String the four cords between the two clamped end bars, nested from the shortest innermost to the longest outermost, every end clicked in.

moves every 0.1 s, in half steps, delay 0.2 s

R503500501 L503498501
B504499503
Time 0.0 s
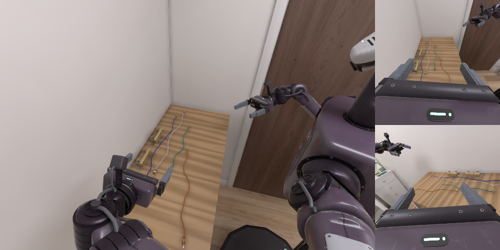C538 R568619432409520463467522592110e686641421 L478601338524533591595510471110e538561240

B514495511
B528490521
R497502506 B538487528
B543486531
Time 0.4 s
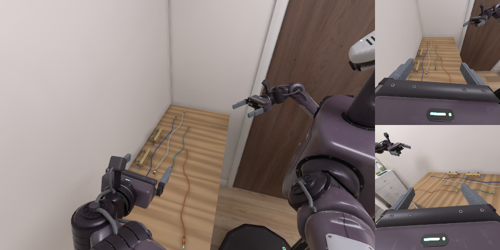C538 R562619435411520460464522591110e679640429 L475601337521533592596511474110e537561243

B543486531
B537487527
L508496492 B525491520
B511496510
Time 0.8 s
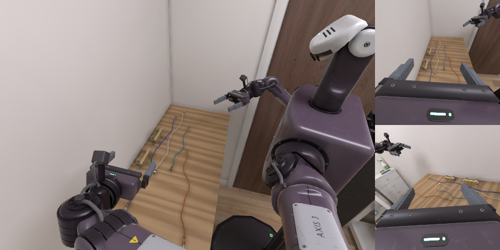C538 R540620447415520452456523587110e660640449 L462602342513534593598510483110e535561252

hold
hold
hold
R496502506
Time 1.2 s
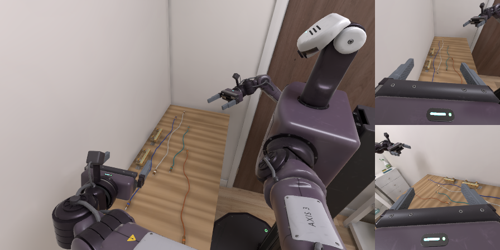C538 R539619446416520450454522586110e656641452 L463601340511533594598511484110e536561252

hold
hold
hold
hold
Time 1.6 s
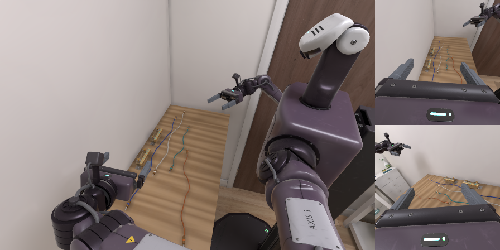C538 R538619447416520450454523586110e656640452 L461602341511534594598510484110e535561253

hold
R489512489504494499460
R474526478505486496460
R459542466509478495460
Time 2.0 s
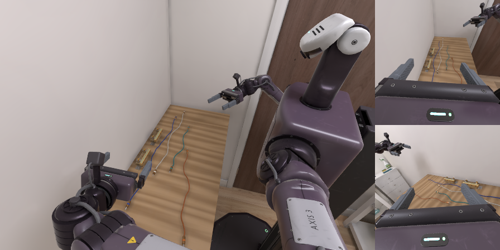C538 R537620446417521449453522586110e656640454 L462601341511533594598510484110e535561253

R449552457513474495500
R445558451515472494460e436476568
R446562448515472494460e419486557
R446562448515470494462e405496543
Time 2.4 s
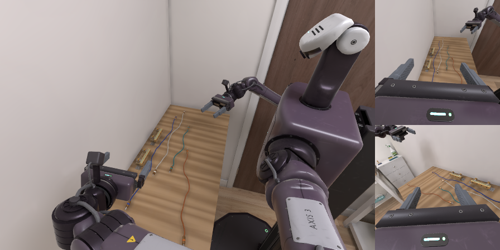C538 R526631437429529436438517577066e645635467 L462601341511534594598510484110e535561253

R445562446516470496500e391506529
R443560447516470496500e385512514
R443560447516470498500
R444560444517470500500
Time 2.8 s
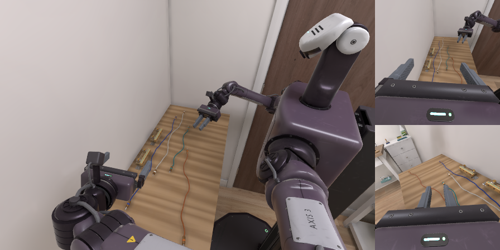C538 R513645426446539426423512563028e623635474 L462601341511534594598510484110e536561253

R445560446517472500500e390488498
R445560446517472500500e391470501
R446558450517472500500e392466492
R449556451515474501500e394466481
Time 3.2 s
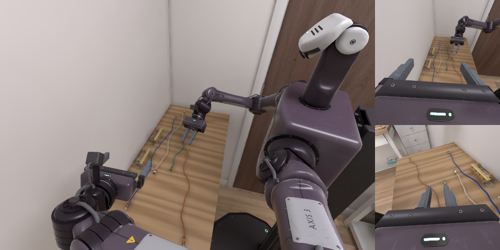C538 R500659413464549421411506544028e599633474 L462601341511533594598510485110e536561253

R452554454514476503500e402464474
R464542467511482502500e423470472
R477526479509488501500e446478478
R490512491e472486489
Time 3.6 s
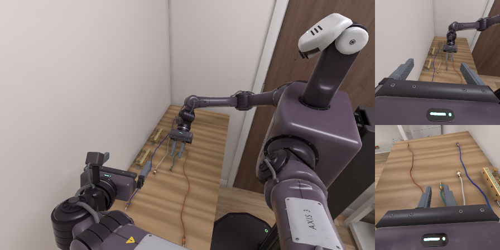C538 R489671404478557421404501528028e579626469 L462601341511533594598510485110e536561253

R499502498
hold
hold
R503498501501500502500
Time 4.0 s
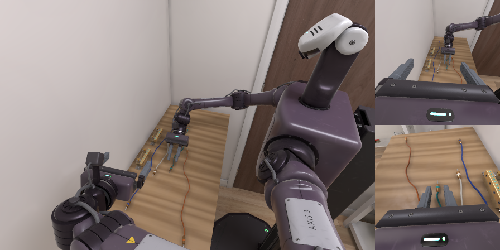C538 R488673403479558421403500525028e575624468 L462601341511533594598510484110e536561253

hold
R502508493500500500491
R500526483
R497536475
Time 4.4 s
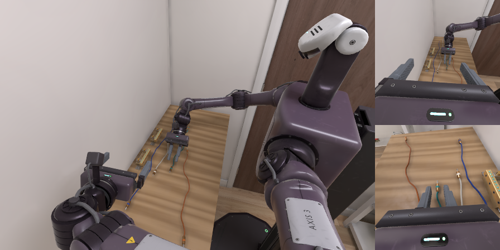C538 R487674402479558422403500525028e575625467 L462601341511533594598510484110e536561253

R493530471
R497518475
R500506489
hold
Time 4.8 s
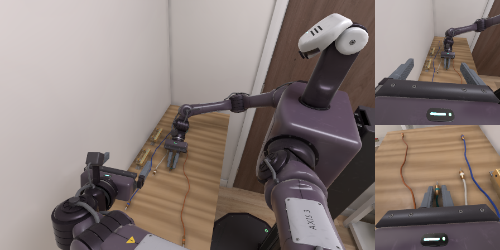C538 R486680396480558421403500525019e573627463 L462601341511533594598510484110e536561253

hold
R504500500500500500481
hold
hold
hold
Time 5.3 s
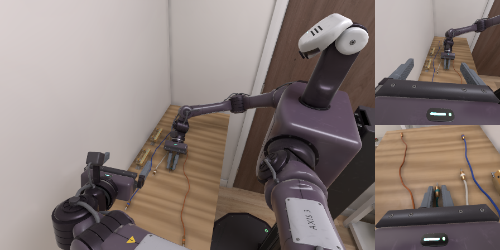C538 R486680396479558422403500526019e573627463 L462601341511533594598510484110e536561253

hold
hold
hold
hold
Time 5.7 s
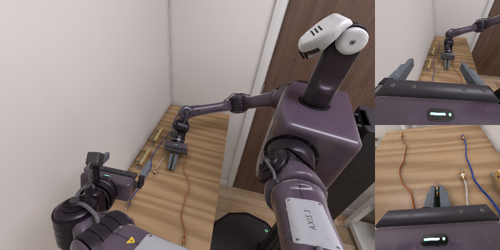C538 R486680396479558422403500526009e573627463 L462601341511533594598510484110e536561253

hold
R502476499
R501454502500502500500
R498444505501512502500
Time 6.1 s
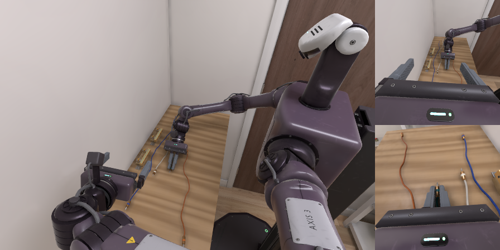C538 R486680396480559422403500525010e573627464 L462601341511533594598510484110e536561253

R497450508500522500500
R494468513500532500500
R493488516500536500500
R493496516498536501500
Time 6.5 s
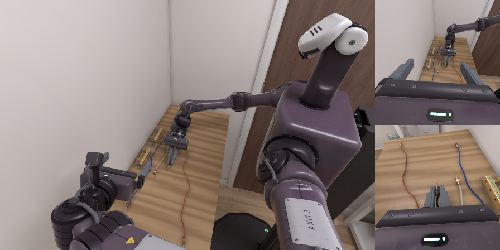C538 R485669397470559425407500537010e579628468 L462601341511533594598510484110e536561253

R491496516500536500500
R491498516501536502500
R491498516501538502500
R491498516500538500500e527524492
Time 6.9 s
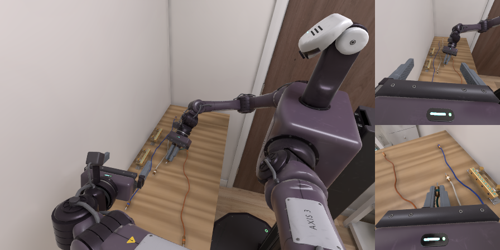C538 R483668401451559436421500561010e588633470 L462601341511533594598510484110e536561253

R492498518500536500500
R493498516500536500500
R493496516502536499500
R493498516502536499500
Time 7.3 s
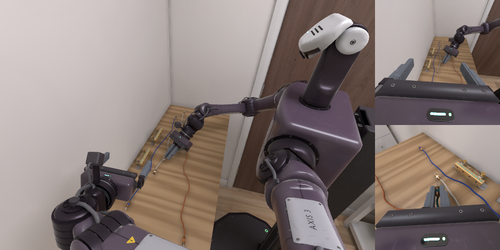C538 R480668405435559452441500581010e594637468 L462601341511533594598510484110e536561253

R491498516500536500500
R493498516500538500500
R494496517500538500500
R494496517500536500500
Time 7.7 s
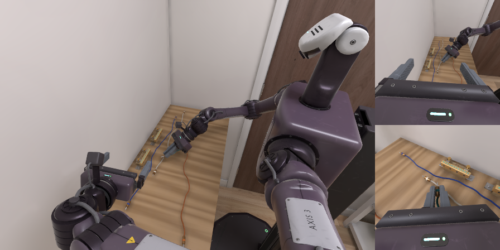C538 R478668408425560472465500594010e596641466 L462601341511533594598510484110e536561253

R493498516500536500500
R493496516500536500500
R494498517502536499500
R492496518502536499500
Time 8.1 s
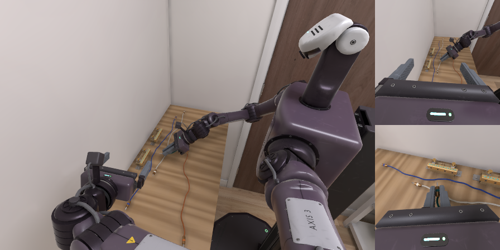C538 R476668411420560494493501600010e595643462 L462601341511533594598510484110e536561253

R488500518500536500500
R474516516500526500500
R460532518500516500500e462496480
R461534515e471500479
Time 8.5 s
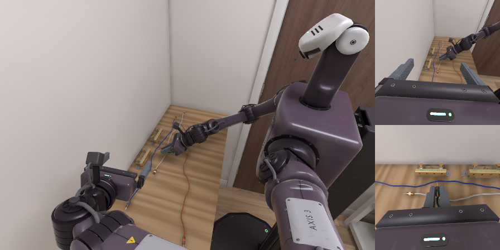C538 R473668415422561515519500598010e587641460 L462601341511533594598510484110e536561253

R469528510501502502500e479500485
R485512506e488498492
R499502503
hold
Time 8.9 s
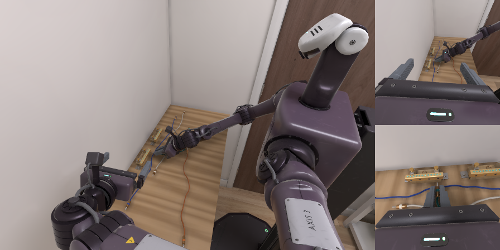C538 R464675418423561520525500597010e583641457 L462601341511533594598510484110e536561253

hold
hold
hold
hold
R504496500
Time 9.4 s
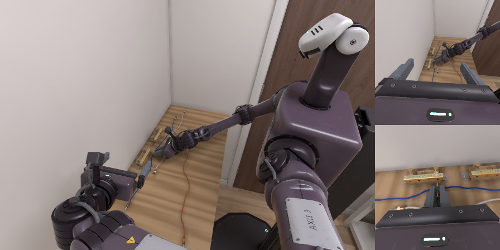C538 R464675418423560520524500597010e583641457 L462601341511533594598510484110e536561253

hold
hold
hold
R500500504499502498500
R495502508
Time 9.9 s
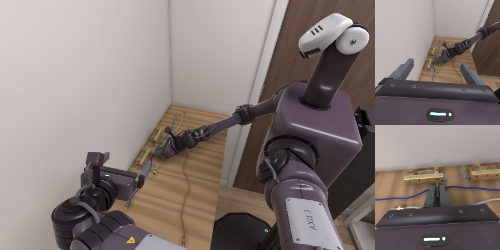C538 R465675418423560519524500597010e583641457 L462601341511533594598510484110e536561253

R490500508
R489496504498500501500
R491496504491500504500
R494498502482500505500
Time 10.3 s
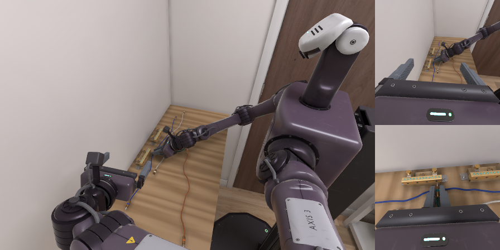C538 R462675420423561520525500597010e582641456 L462601341511533594598510484110e536561253

R495498504477500507500
R493498505475500508500
R490498506475500508500
R487498505481502505500
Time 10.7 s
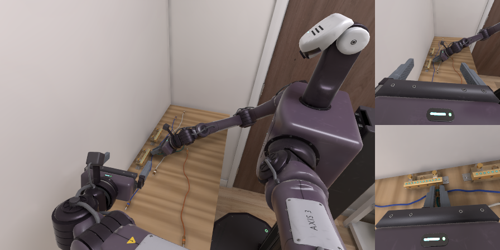C538 R461675420421561510524517596010e586645454 L462601341511533594598510484110e536561253

R491496504503502501500
R491496504524500495500
R491496504532500494500
R491498504534500493500
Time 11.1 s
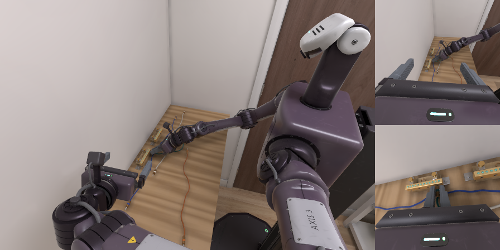C538 R460675420422561510525516596010e584644454 L462601341511533594598510484110e536561253

R491498504534500493500
R491498504534498493500
R491498504534498493500
R489498504530500495500
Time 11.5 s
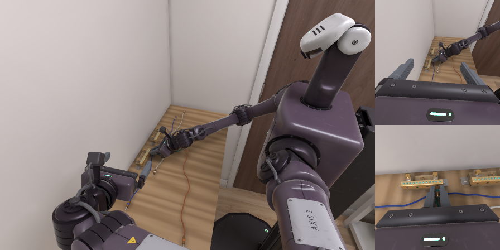C538 R460675420426561527525489596010e576638455 L462601341511533594598510484110e536561253

R491498504507500502500
R493496503479498506500e522524496
R493496505466498511500
R493496505468500510500
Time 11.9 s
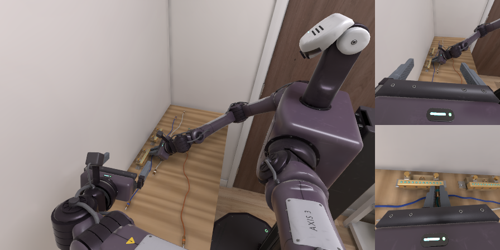C538 R459676420427561530525484595010e575637454 L462601341511533594598510484110e536561253

R493496505481502507500
R493496503493502505500
hold
hold
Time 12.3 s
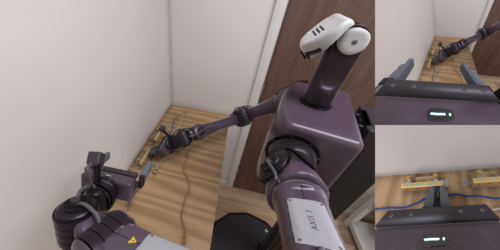C538 R459676420424562520526500597010e579641454 L462601341511533594598510484110e536561253

R499498503
R504498500499500503510
R506498500501500502507
hold
hold
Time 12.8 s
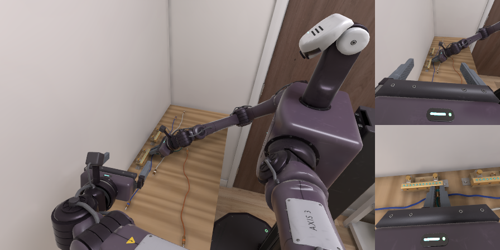C538 R459676420424561520526500597010e580641454 L461601341511533594598510484110e536561253

hold
hold
hold
hold
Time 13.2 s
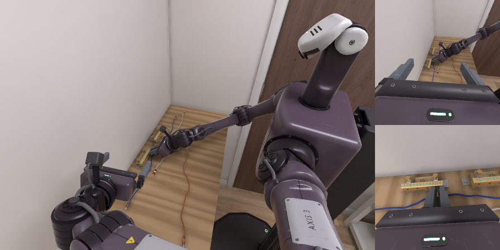C538 R459676420423561520526500597010e580641455 L462601341511533594598510484110e536561253

hold
hold
hold
R506476500 L510510520498500501460
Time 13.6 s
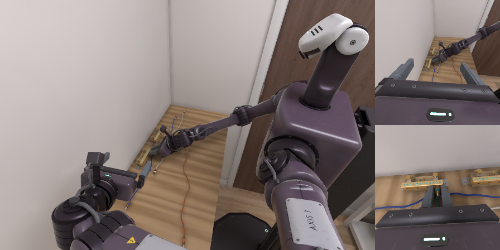C538 R459675420423561520526500597017e580641455 L462601341511533594598510484110e536561253

R511456500 L516518537498500501460
R511464500 L515512527500500500460e489516498
L508502510e495526491
R502498499 Le496528491
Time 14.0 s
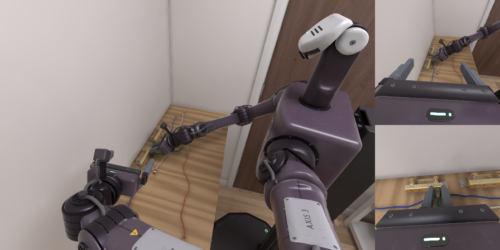C538 R461670420423561520526500597017e581641455 L464604346511534593598510484110e535562253

L504498499498500501460e497528493
R513484506498498501511 L508508516497500499460e492526495
R537454518499496503500 L523528553497500499461e477524502
R559438535501494502500 L534542583496500500500
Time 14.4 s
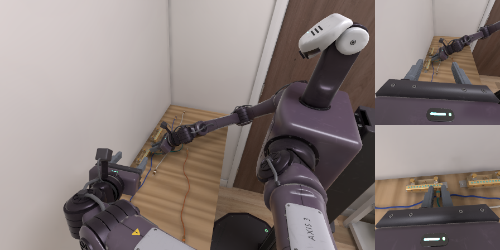C538 R461668420423561520525500597017e582642456 L464605347511534593598509484053e535567251

R575448550501492502500e576522520 L537548591494500500500
R583460560501492504500e590524517 L536548589496500500500
R586464561501492504500e592520511 L535550590495500498500
R585464559501490504500 L534550588495500498500
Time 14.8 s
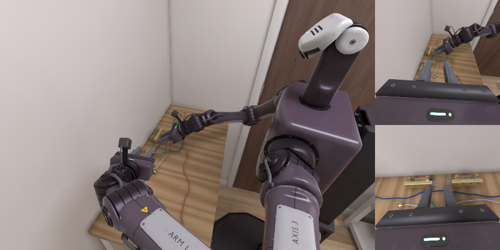C538 R476657430421559516520500598028e598646461 L471615366512537592598508484028e526575253

R583466560499490503500 L533550586496500500500
R586466561499492503500 L536550587494500500500
R587466563501492504500 L536548589494500500500
R587466563501490504500e582468528 L537548591494500500500
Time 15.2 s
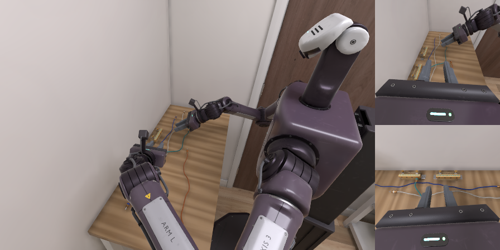C538 R495649443418557510513500599028e617647463 L477627386513540591598506483028e515604261

R587466563499490503500e586458529 L537550591493502498500
R588466560499490503500e595448523 L535548590
R585464559499490503500e597448507 L534548588496500500500
R587462559499490503500e589462487 L533550586494500500500
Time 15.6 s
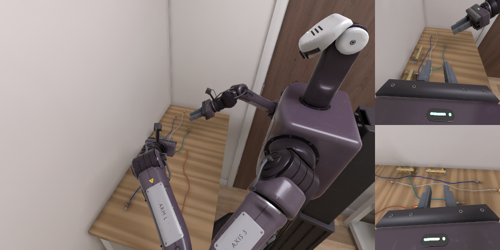C538 R513642457416555504505500600028e638638469 L485638406514544589598505482028e507620277

R585464559501490502500e574484469 L533550586496500500500
R585466559501492504500e555500459 L533550586495498498500
R585464559500492504500e540508459 L533550586495498498500
R584464557499490503500e536496471 L531550587496500500500
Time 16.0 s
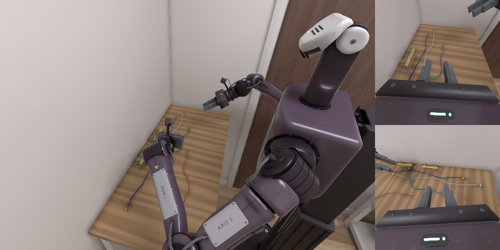C538 R532634470415553499498500600028e655633462 L492649426515547587598503481028e503629295

R582464558499490503500e547470484 L531550587496500500500
R573468551499492503500e552456491 L531550587496500500500
R555476537499494503500e541460495 L531550587496500500500
R534484521e525472497 L531548585496500500500
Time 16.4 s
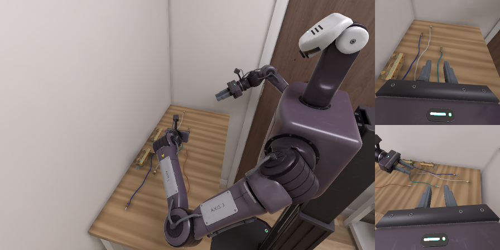C538 R549627482414551492491500600028e664629457 L499661446516551585598502480028e503635314

R514492508 L527548582495498498500
L523540570
L518530551
L509518529500500500500
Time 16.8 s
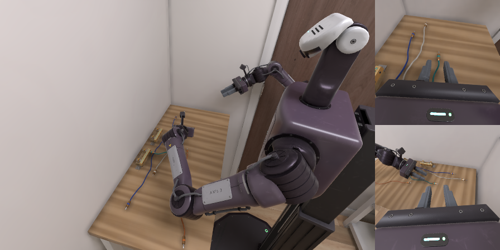C538 R553625485414550491490501600028e668626456 L506671464517554583598500480028e506637332

R502496495 L504506509
L499500498
hold
hold
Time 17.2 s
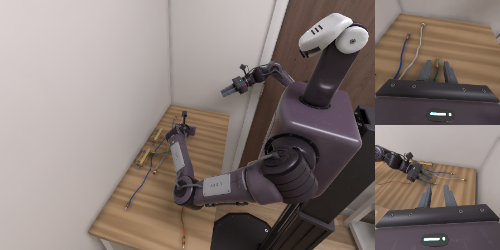C538 R553625485414550491490501600028e668626456 L507674469517554582598500480028e507637337

hold
hold
R500498496 L500498496
hold
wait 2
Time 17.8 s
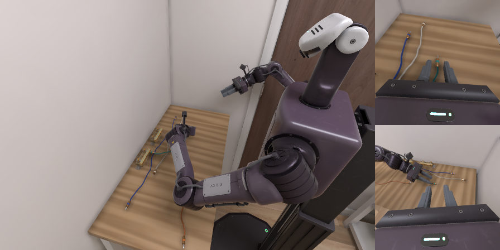C538 R553625485414550491490501600028e668626456 L507674468517554583598500480028e507637336

L504514509500500500491
L507530519
L510528526
L508520525
L504508516
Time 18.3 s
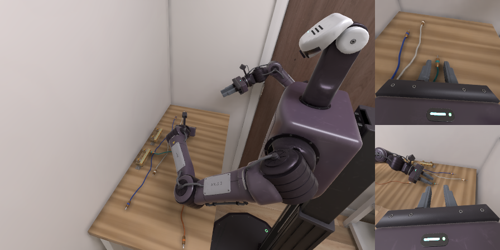C538 R553625485414550491490501600028e668626456 L508678471517554582598500480020e509637340

hold
L501500497
L501500497500500500481
hold
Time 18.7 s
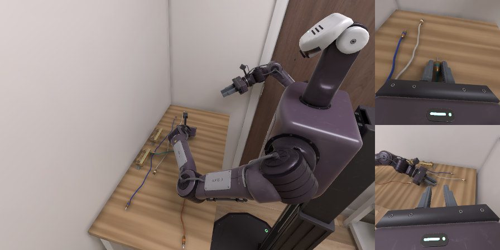C538 R553625485414550491490501600028e668626456 L509680475517554583598500480019e510637343

hold
hold
hold
hold
hold
